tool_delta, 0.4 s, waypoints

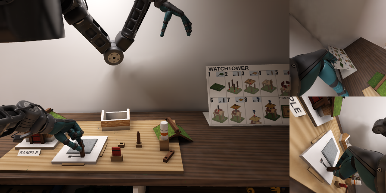R -247 391 708, 62 79 -5, 13 -3 99, 1, tips 15 36 124, 16 58 125, 7 45 63, -10 43 56. L 134 24 1019, 0 100 0, -100 0 5, 96, tips 15 12 123, 21 -106 124, 4 -106 125, -13 -107 122. Base. Camera 456, -1 29 96, 100 4 0

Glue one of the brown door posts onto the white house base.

R500500501500500500512t499490500i499510500m500500502r500499502 L500500500 B500500500
